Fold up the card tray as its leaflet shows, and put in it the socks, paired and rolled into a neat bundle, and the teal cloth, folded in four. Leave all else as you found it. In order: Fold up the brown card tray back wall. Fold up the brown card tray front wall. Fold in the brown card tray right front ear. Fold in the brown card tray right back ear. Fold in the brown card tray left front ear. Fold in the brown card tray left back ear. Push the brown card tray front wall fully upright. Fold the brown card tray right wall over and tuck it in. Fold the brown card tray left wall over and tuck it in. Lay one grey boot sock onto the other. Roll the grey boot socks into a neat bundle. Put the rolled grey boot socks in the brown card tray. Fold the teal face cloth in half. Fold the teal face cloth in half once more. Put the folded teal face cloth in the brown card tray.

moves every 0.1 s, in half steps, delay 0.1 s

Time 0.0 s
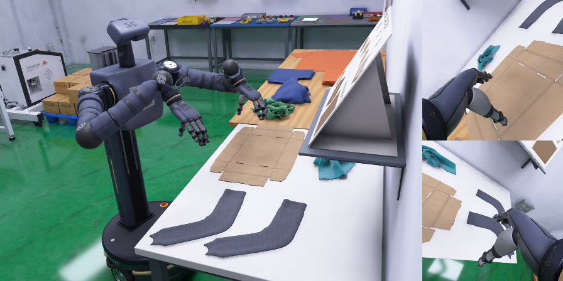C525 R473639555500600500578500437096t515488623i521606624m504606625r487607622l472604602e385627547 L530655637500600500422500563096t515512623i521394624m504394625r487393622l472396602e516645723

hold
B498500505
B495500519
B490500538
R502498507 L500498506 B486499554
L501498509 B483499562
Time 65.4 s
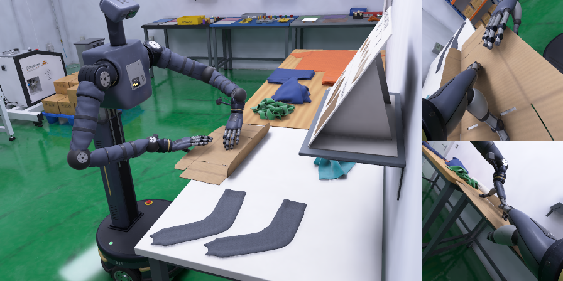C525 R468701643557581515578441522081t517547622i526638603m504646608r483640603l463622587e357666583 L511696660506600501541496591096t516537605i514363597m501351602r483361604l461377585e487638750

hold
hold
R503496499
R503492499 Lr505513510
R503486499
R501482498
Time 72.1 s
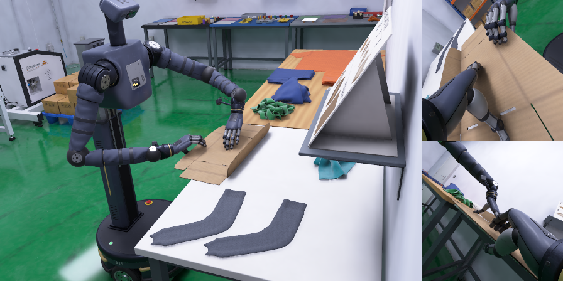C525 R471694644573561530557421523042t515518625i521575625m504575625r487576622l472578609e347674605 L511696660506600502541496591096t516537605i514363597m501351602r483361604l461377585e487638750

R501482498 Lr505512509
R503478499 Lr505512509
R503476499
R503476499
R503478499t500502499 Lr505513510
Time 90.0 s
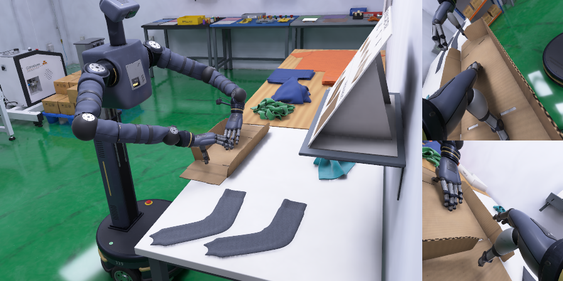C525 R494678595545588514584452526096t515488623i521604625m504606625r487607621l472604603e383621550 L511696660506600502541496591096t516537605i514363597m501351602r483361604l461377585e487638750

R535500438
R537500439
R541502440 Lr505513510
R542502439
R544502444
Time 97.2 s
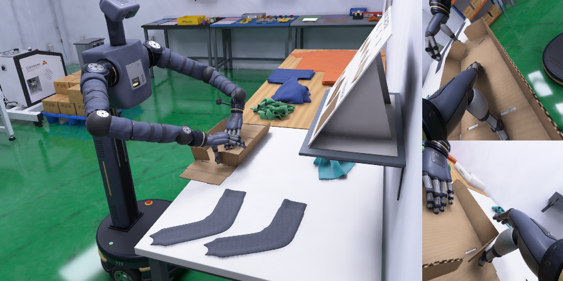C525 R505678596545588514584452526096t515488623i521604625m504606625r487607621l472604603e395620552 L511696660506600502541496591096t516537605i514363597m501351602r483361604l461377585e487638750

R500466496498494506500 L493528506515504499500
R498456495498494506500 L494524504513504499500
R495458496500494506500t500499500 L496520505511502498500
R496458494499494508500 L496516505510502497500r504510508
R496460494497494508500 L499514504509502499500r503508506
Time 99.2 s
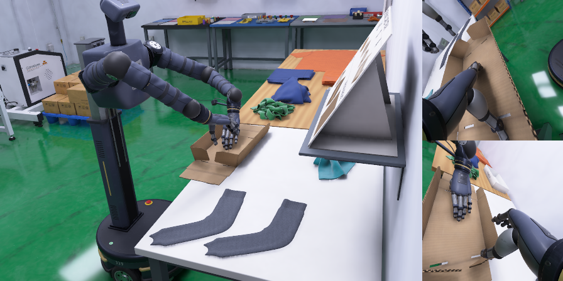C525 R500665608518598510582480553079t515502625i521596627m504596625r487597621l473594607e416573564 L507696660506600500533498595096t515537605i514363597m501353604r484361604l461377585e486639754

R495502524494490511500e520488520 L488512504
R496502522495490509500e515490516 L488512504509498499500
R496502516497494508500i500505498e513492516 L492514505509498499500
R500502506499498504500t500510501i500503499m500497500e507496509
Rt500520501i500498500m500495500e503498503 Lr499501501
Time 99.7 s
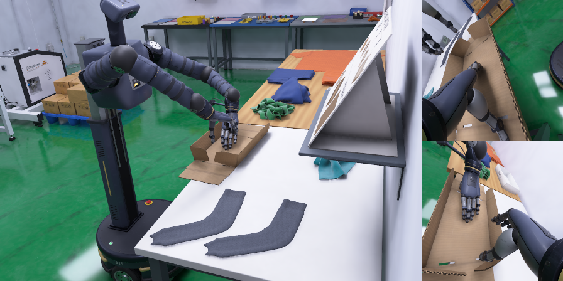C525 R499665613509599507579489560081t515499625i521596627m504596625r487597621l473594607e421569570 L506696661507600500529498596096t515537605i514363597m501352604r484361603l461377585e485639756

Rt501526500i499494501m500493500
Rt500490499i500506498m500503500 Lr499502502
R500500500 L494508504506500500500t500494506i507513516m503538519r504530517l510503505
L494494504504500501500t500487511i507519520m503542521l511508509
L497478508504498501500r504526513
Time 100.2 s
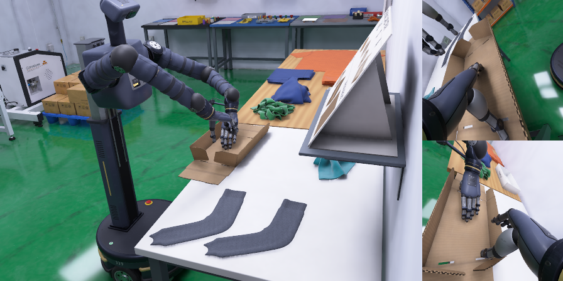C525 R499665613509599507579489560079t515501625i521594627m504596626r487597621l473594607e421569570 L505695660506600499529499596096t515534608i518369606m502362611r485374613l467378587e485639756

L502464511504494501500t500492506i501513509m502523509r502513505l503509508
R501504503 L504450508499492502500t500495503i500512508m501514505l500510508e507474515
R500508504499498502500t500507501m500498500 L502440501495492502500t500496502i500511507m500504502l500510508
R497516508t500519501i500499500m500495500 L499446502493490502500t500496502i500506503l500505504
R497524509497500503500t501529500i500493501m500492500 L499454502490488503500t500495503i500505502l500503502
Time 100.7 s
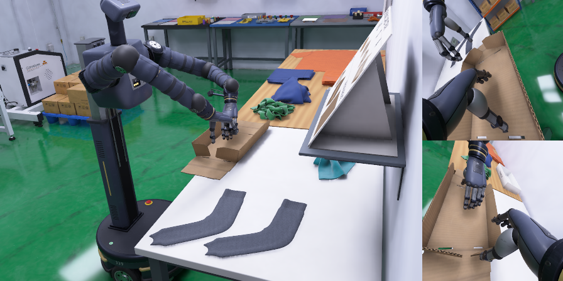C525 R499667614508599506579490561075t515505626i521594627m504594625r487597621l473594607e423570570 L505681661505600495523504597096t515520618i521392623m504393625r488393621l472394601e486634761

R498530512497500503500t501521499m500494500 L504462508489486502500t500493504i500502501
R501530513497498503500t500483499i500507497m500505500 L506466513488484504500t500498501m500502500
R500530513497498503500i500509497e517522506 L510468521486482503500t500484503i500511503m500507500
R498530510496498505500t499478499i500508497 L513470524487482501500t500499501i500501500m501500500
R497532509 L513472528487482501500m500498500
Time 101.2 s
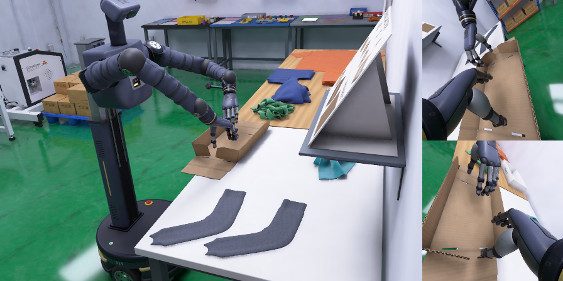C525 R498675617505600504578494562078t515502625i520593626m504596626r487597621l473594607e426573572 L507673664504599485509515598095t515508623i521400626m504397625r488393621l472395602e484632768

R499532508497500503500 L516474531487480501500t500504500
R500532506497500503500 L518478532486480503500
R500532506497498503500 L516480531486482503500i500499500
R499532504497498503500e513522505 L514484531489482502500
R499532504497498503500e513524505 L513488528489482502500
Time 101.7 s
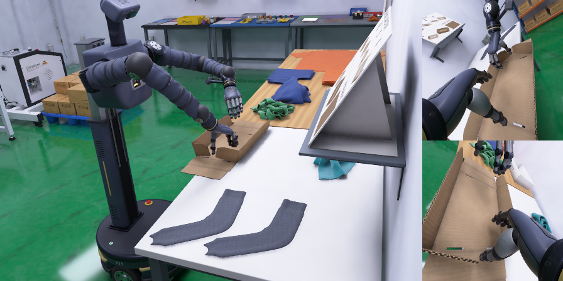C525 R498684618501600501578499563084t515497625i521596626m504596625r487597621l473595607e432579576 L512666673506596473490528595096t515512623i521394624m504394625r488393621l472395602e477629782

R499530502497498503500e512520507 L509494527487480501500
R499532502499500504500e512522507 L504498525487480500500
R500530500499500502500e509522503 L497502525488480498500
R499524502e508520503 L486504527490480498500
R498518499e504514501 L477504528491480497500
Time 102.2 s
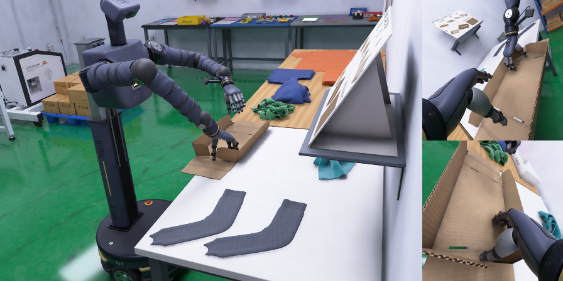C525 R498691619499600499577501563083t515497625i521596626m504595625r487597621l473595607e434583577 L513665679511593464474538589096t515512623i521394624m504394625r488393621l472395602e471626789

Re504510501 L473506526489480496500
L475510523491480497500
Ri501501500m499503502 L479514518492484497500
L485522512492488497500
L492540505
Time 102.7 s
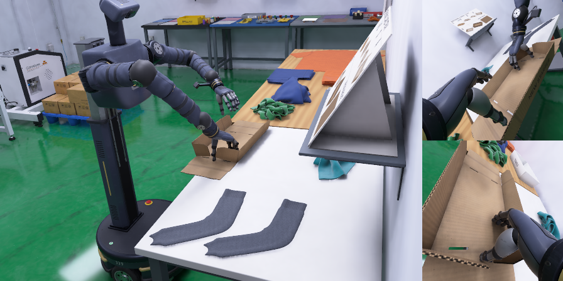C525 R498691619501600500577499563083t515497625i521596626m504594625r487597621l473595607e434585576 L506667685521589459461546580096t515512623i521394624m504394625r488393621l472395602e461624798

Rm499504502 L495552502
R499516497 L499552502
Rm499505502 L500538500
Rm499506501 L501520498
hold
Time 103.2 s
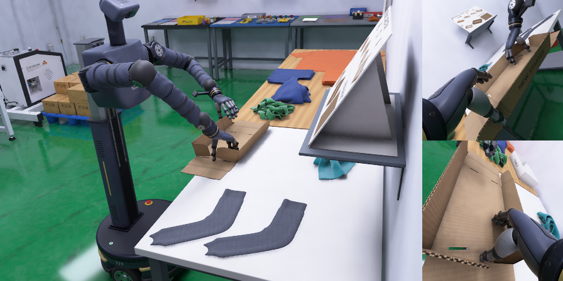C525 R498691619501600500577499563084t515497625i521597626m504594625r487597621l473595607e434585575 L504678686522588458460547579096t515512623i521394624m504394625r488393621l472395602e457631798

Rm499507501 L504502500
Rt501501499
L505502504
R499518497m499507501 L510504514496498499500
R499520497495500507500m499508501 L517506523492498497500
Rt500499501 L518506528491500497500
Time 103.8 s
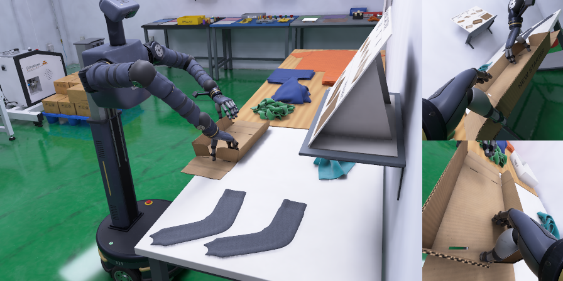C525 R498691619501600500577499563083t516498624i521597626m504595625r487597621l473595607e434585576 L505678688523587457460549577096t515512623i521394624m504394625r488393621l472395602e455630800

R498522499 L518506528491502497500
L518506526492500497500
R499524497497500509500m499509502 L518506521495500496500
hold
Rt499500500
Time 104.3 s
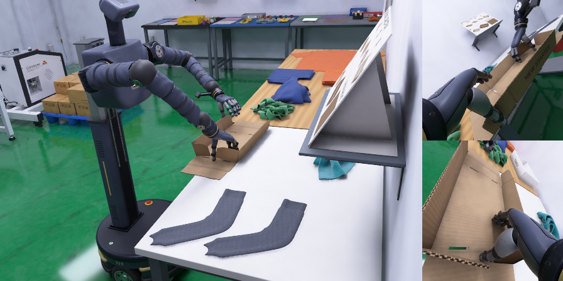C525 R498691619501600499577500563084t515497625i521597626m504595625r487597621l473595607e434584576 L509679694526583451462555574096t515512623i521394624m504394625r488393621l472395602e454626802

Rm498510502 L505502498499500502500
hold
Rm498511502
hold
Rm498512501
L507504498
Rm497512501 L510506497
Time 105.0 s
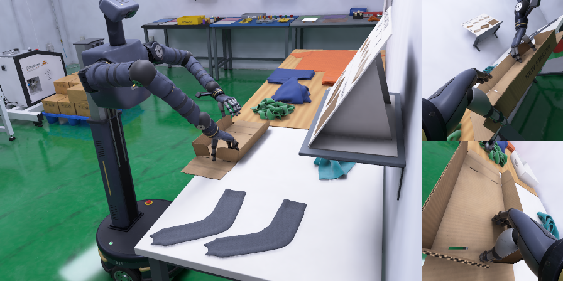C525 R498691619501600499577499564084t515497625i521597626m505595625r487597621l473595607e434585576 L509679695526583450462556574096t515512623i521394624m504394625r488393621l472395602e454625802

Rm497513501
hold
hold
L512504496
Rm497514501 L520504492
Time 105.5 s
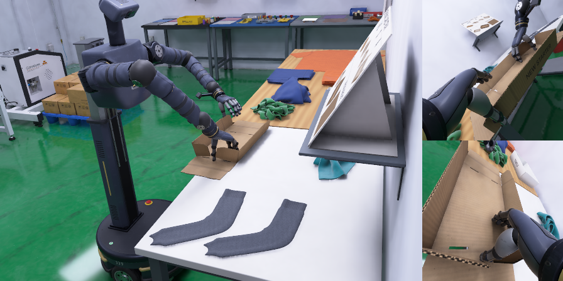C525 R498691619501600499577499564084t515497625i521597626m504595625r487597621l473595607e434585576 L510679694526583450462556574096t515512623i521394624m504394625r488393621l472395602e455625802

L528502487
L532502482
L535504479
L534504476
Rm498514500 L531502473
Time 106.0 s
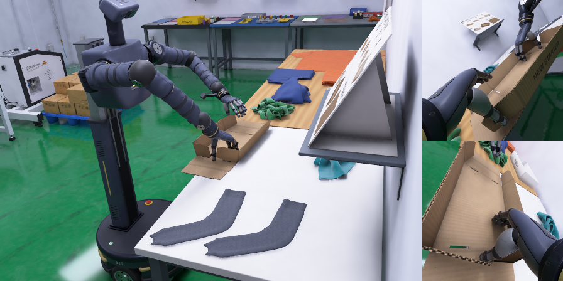C525 R498691619502600499577499564085t515497625i521597626m503597625r487597621l473596607e434585576 L516679690525583450462556574096t515513623i521394624m504394625r488393621l472395602e460625798

Rt500501500m500507500 L526502469
Rt501508501i499496500m501498500 L521502465
Rt501516501i499492501m501494500 L517504466
Rt501522501i499490501m501491501 L513504464
Rt501518501 L509504463
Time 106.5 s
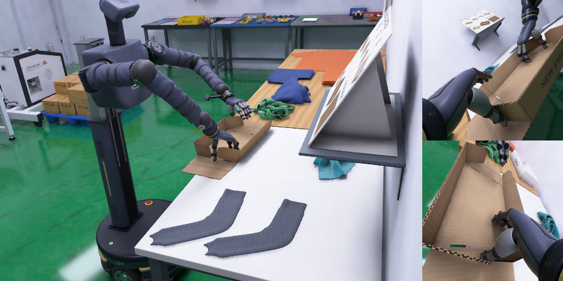C525 R499691619500600499577500563079t515502625i521594626m503599625r487597621l473596607e435584577 L521679681525583450462556574096t515513623i521394624m504394625r488393621l472395602e467629791

Rt501509501i500494501m501494501 L503502463t501498501
Rt500502500i500497500 L497502463
Rt500499500i500499500m501497501 L490502462
Rt500497500 L488502464t501497501
Rt500496500i500501500m501498501 L486502467
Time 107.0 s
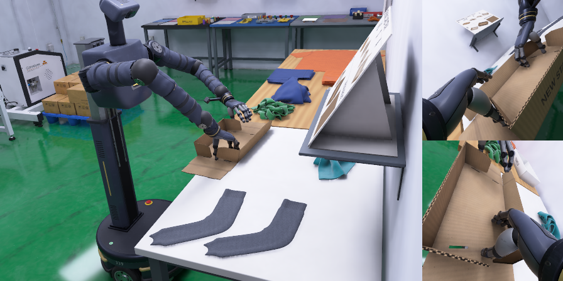C525 R499691619500600499577501563075t515506626i521593626m503597625r487597621l473596607e435584577 L520679673525583450462556574096t515513623i521394624m504394625r488393621l472395602e468635786

Rt500495499 L481502470
Rt500494499 L475502474
Ri499502500 L472502477
Rt500497500 L471502481t501500500
L469502485
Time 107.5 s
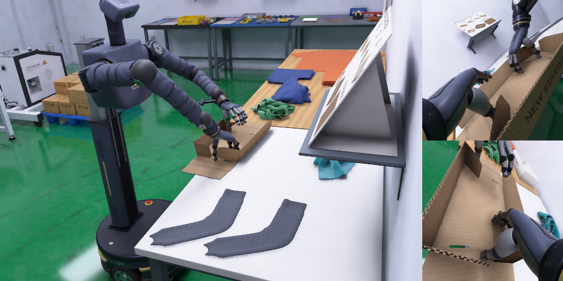C525 R499691619500600499577500563080t515502625i522594626m504598625r487597621l473596607e435584577 L513679666525583450462556574096t515511623i521394624m504394625r488393621l472395602e466643783

Rt500498500m500498501 L470502489
L470504493t501501500
L474504497
Rt500499500m501497501 L482502498t501501500
L492502499t501501499
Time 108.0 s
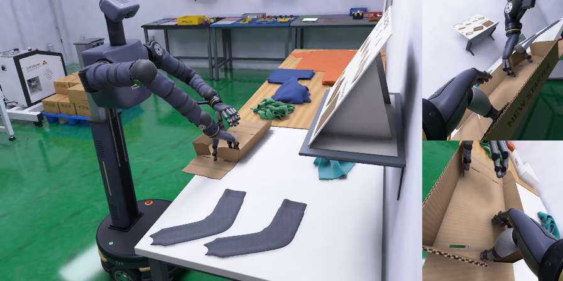C525 R499691619501600499577500563081t515501625i521595626m503598625r487597621l473596607e435584577 L505679665526583450462556574096t514511623i521394624m504394625r488393621l472395602e460649783

Lt502502499
Rt501500500
Rt500501500i499500500 Lt502504499
hold
Lt502504499
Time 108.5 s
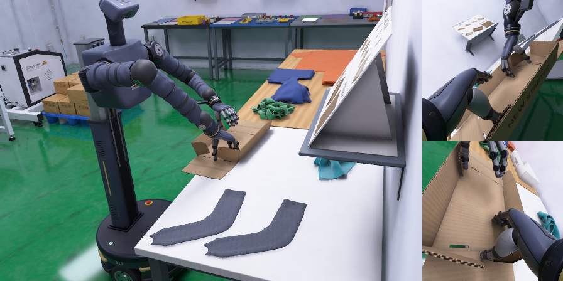C525 R499691619500600499577500563081t515501625i521595626m503598625r487597621l473596607e435584577 L504679665525583450462556574096t514511623i521394624m504394625r488393621l472395602e460649783

Lt503503499
Rt501500500
Rt500499500
Lt503502499
Ri500501500 Lt504502500
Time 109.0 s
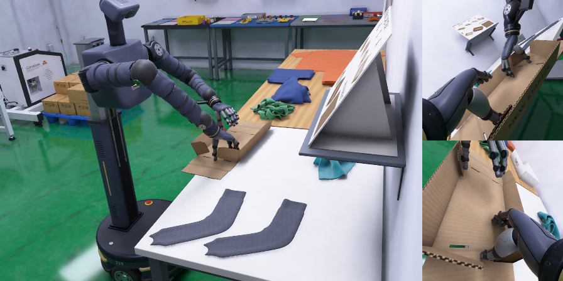C525 R499691619501600499577500563081t515500625i521594626m503598625r487597621l473596607e435584577 L504679665525583450462556574096t515511623i521394624m504394625r488393621l472395602e460649783

Rt500498500 Lt505501500
Rt500499500
Rt501500500i499500500
Rt500502500i499499500
Lt504502499
hold
Rt500501500i499500500 Lt503501499
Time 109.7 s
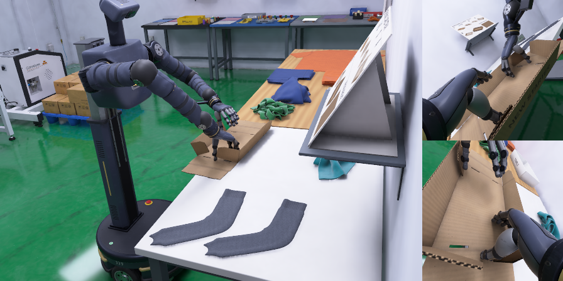C525 R499691619501600499577500563081t515500625i522594626m504598624r487597621l473596607e435584577 L504679665525583450463556574096t517510623i521394624m504394625r488393621l472395602e460649783

Rt501500500 Lt503500499
Rt500499500 Lt503499500
Ri499501500 L503502497500498500500t500499500
Lt499499500
R492524497t500498500 Lt501500500
Lt499500500
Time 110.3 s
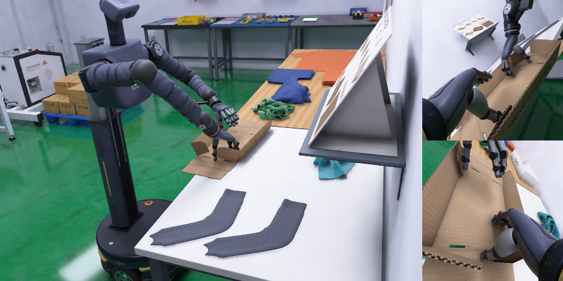C525 R499691619501600499577500563081t515500625i521594626m503598625r487597621l473596607e435584577 L504679665526583450462556574096t517508623i521394624m504394625r488393621l472395602e459650783

Lt502501500
Rt500500499
Rt500504500i499499500m501496501 Lt500501500
L511502500t499500500
Rt500502500m501496501 L522502499t501501500
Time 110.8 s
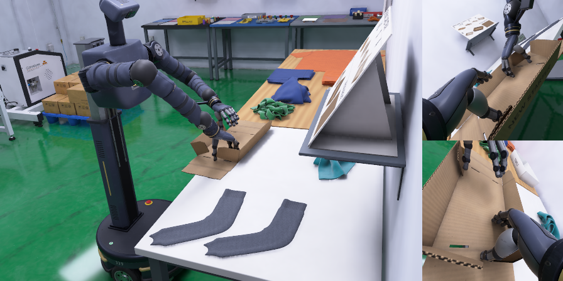C525 R499691619501600499577500563082t515500625i521595626m503599624r487597621l473596607e435585576 L504679665526583450462556574096t518508623i521394624m504394625r488393621l472395602e459650783

Rt500501500i499500500m501497501 L533502502t501501500
L543502505t499501500
Rt501500500 L545502510t500503500
L545502517t500504500
Rt500499500 L543502522
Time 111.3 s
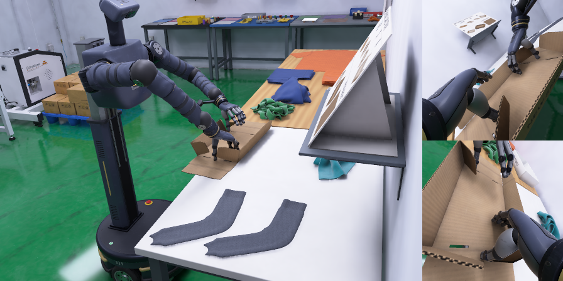C525 R499691619501600499577500563082t515500624i521595625m503599624r487597621l473596607e435585577 L513679666526583450462556574096t517510623i521394624m504394625r488393621l472395602e464645782

Ri500501500 L541502528t498502500
L535502532
L533502533t498500500
L527504531
L521502525
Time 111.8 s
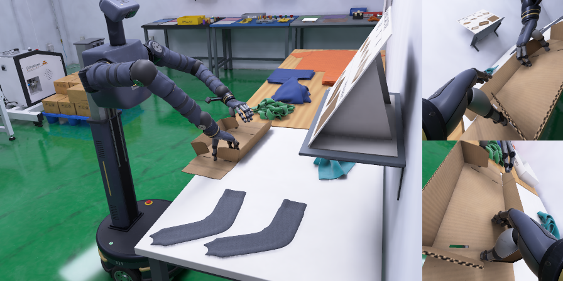C525 R499691619501600499577500563082t515500625i522595626m504599624r487597621l473596607e435585577 L523679675526583450462556574096t515512623i521394624m504394625r488393621l472395602e469634787

L514502514
L507502505
hold
Ri499501500
Rt500498500
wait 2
L501502496
hold
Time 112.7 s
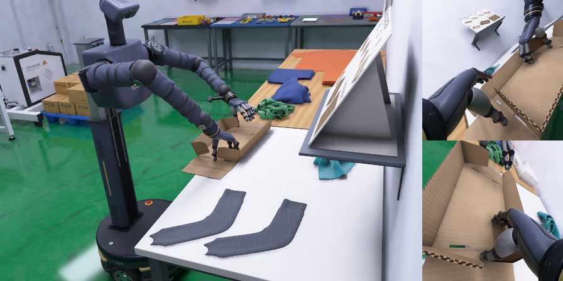C525 R499691619501600499577500563083t515499625i522595626m504599624r487597621l473596607e435585576 L524679678526583450462556574096t515512623i521394624m504394625r488393621l472395602e470631788

hold
L516502504
L530502511
L550500516
L561500518
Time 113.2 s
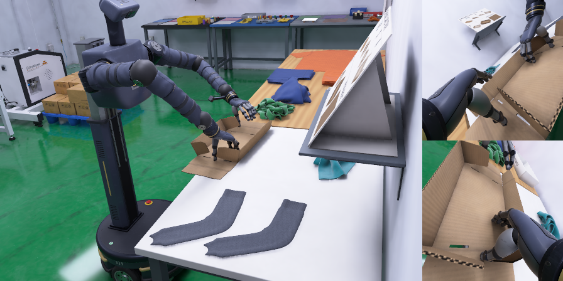C525 R499691619501600499577500563083t515499625i522595626m504599624r487597621l473596607e435585576 L528679679526583450462556574096t515512623i521394624m504394625r488393621l472395602e473626787

L568500517
L567502514
L567502510
L566502505
L566502501
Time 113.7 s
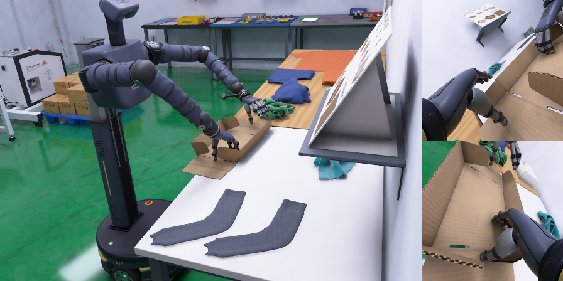C525 R499691619501600499577500563083t515499625i522595626m504599624r487597621l473596607e435585576 L545679683526583450462556573096t515512623i521394624m504394625r488393621l472395602e484614778

L567502497
L568502495
L569502491
L566504488
L560504482
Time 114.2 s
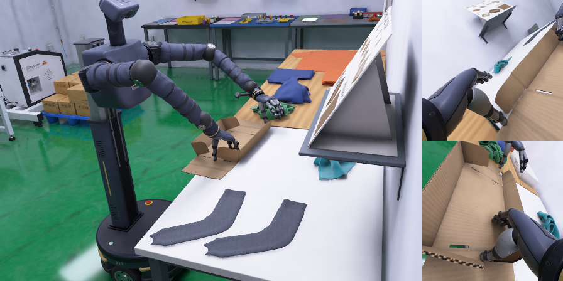C525 R499691619501600499577500563083t515499625i522595626m504599624r487597621l473596607e435585576 L563678682526583450462556574096t515512623i521394624m504394625r488393621l472395602e492612764

L545504463
L531504443
L515506435
L501506439
L495504449
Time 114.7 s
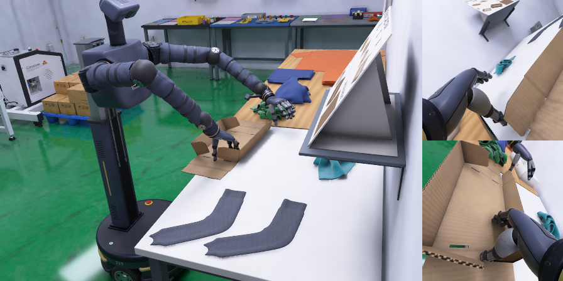C525 R499691619501600499577500563083t515499625i522595626m504599624r487597621l473596607e435585576 L571679671526583450462556574096t515512623i521394624m504394625r488393621l472395602e495614751

L492504463500500500500
L495504479
hold
hold
hold
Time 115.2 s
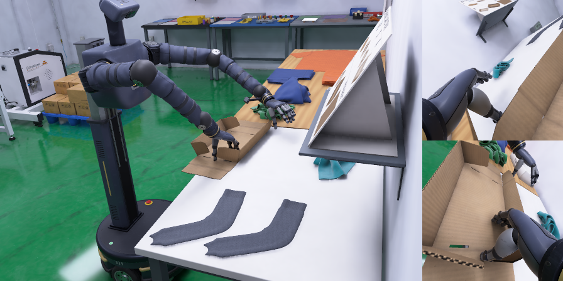C525 R499691619501600499577500563083t515499625i522595626m504599624r487597621l473596607e435585576 L569679663526583450462556574096t515512623i521394624m504394625r488393621l472395602e496615748

hold
L497502501
L489502507
L481502512
L475504516
L472504519
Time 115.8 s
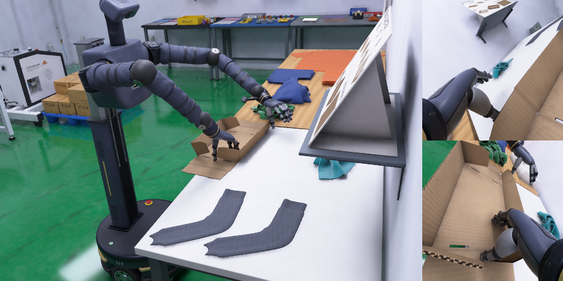C525 R499691619501600499577500563083t515499625i522595626m504599624r487597621l473596607e435585576 L566679665526583450462556574096t515512623i521394624m504394625r488393621l472395602e495615752

L472504519
L470504517
L470504512t500501500
L468504507
L465502502
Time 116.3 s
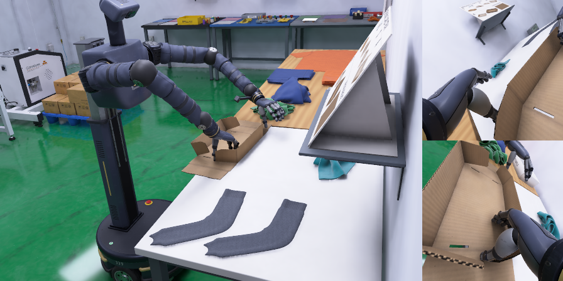C525 R499691619501600499577500563083t515499625i522595626m504599624r487597621l473596607e435585576 L557679670526583450462556574096t515511623i521394624m504394625r488393621l472395602e492616763

L465502498
L468504495t501502500
L467504490
L468502484
L470502478
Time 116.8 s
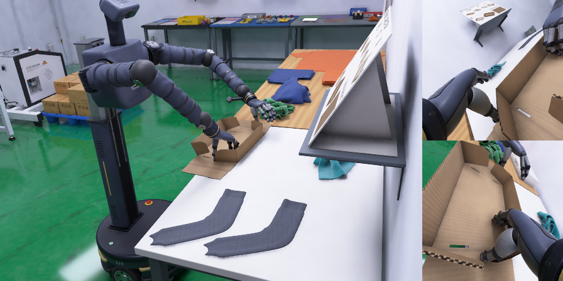C525 R499691619501600499577500563083t515499625i522595626m504599624r487597621l473596607e435585576 L547679669526583450462556574096t515513622i521394624m504394625r488393621l472395602e487620770

L475502476
L478504473
L481504470t501499501
L485502465
L490502462
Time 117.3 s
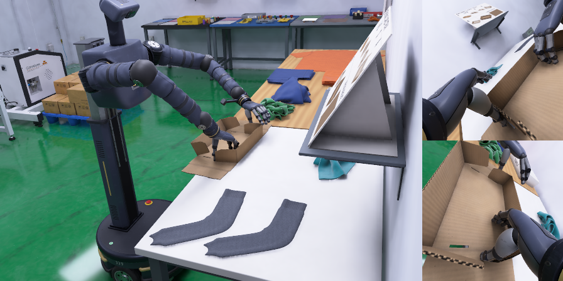C525 R499691619501600499577500563083t515499625i522595626m504599624r487597621l473596607e435585576 L540679662526583450462556574096t515513623i521394624m504394625r488393621l472395602e485627770

L493504461t502500500
L497504461
L503502463
L509502463
L514502462t501499501
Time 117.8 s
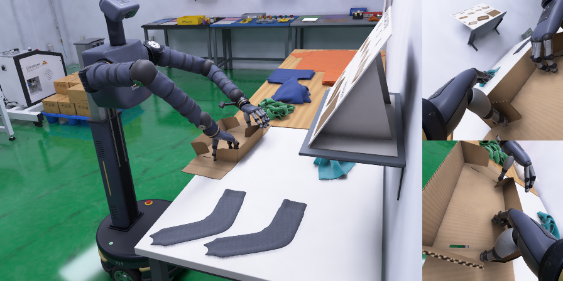C525 R499691619501600499577500563083t515499625i522595626m504599624r487597621l473596607e435585576 L539679651526583450462556574096t516513623i521394624m504394625r488393621l472395602e486632763

L515502465
L517502472t501498501
L516502480
Lt500498501
hold
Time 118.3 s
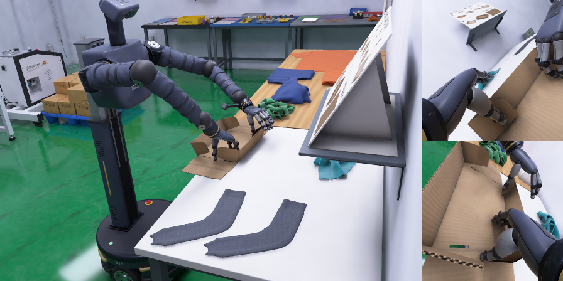C525 R499691619501600499577500563083t515499625i522595626m504599624r487597621l473596607e435585576 L542679645526583450462556574096t516513623i521394624m504394625r488393621l472395602e489632756

Lt499498501
hold
hold
hold
Lt499499500
hold
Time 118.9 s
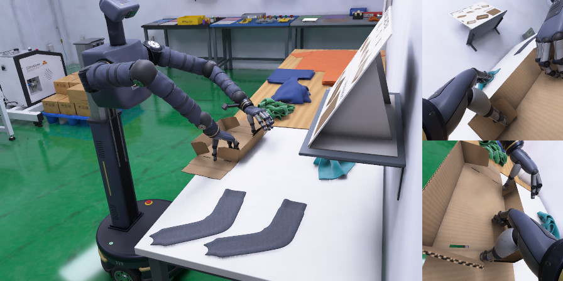C525 R499691619501600499577500563083t515499625i522595626m504599624r487597621l473596607e435585576 L542679645526583450462556574096t516512623i521394624m504394625r488393621l472395602e488632756

hold
hold
hold
Lt499500500
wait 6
Lt500499500
hold
L498504506
L492504516t500498500
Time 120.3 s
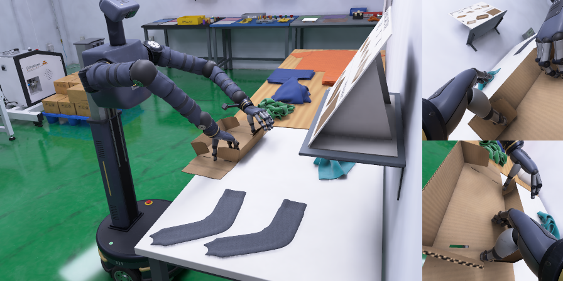C525 R499691619501600499577500563083t515499625i522595626m504599624r487597621l473596607e435585576 L542679645526583450462556574096t515512623i521394624m504394625r488393621l472395602e488632756

L490504528
L490502539t500498500
L493504542
L497504544t500502500
L504504542
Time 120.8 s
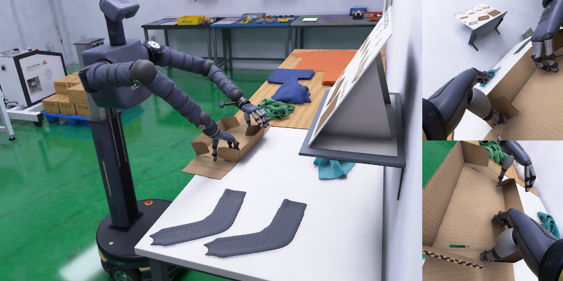C525 R499691619501600499577500563083t515499625i522595626m504599624r487597621l473596607e435585576 L539679656526583450462556574096t515510623i521394624m504394625r488393621l472395602e485632766

L510504542
L515502542t500501500
L517502540
L517502534
L513504524
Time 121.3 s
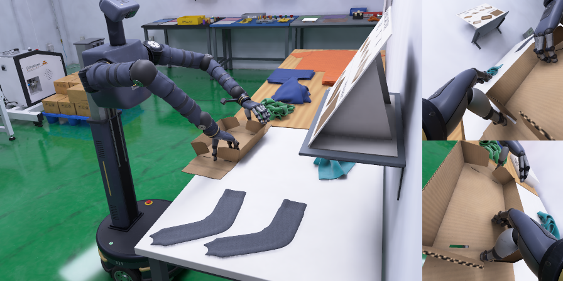C525 R499691619501600499577500563083t515499625i522595626m504599624r487597621l473596607e435585576 L541679666526583450462556574096t515512623i521394624m504394625r488393621l472395602e484626772

L507502511
L505502504
hold
hold
L503484499502498501500
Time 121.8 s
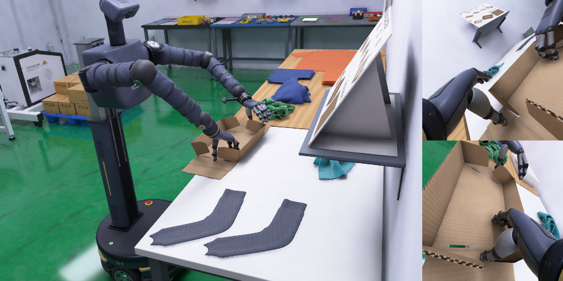C525 R499691619501600499577500563083t515499625i522595626m504599624r487597621l473596607e435585576 L542679669526583450462556574096t515512623i521394624m504394625r488393621l472395602e484623774

L504460500505496504500
L504438500507494505500
L503426499509494505500
L500438500511494506500
L498460499512492507500
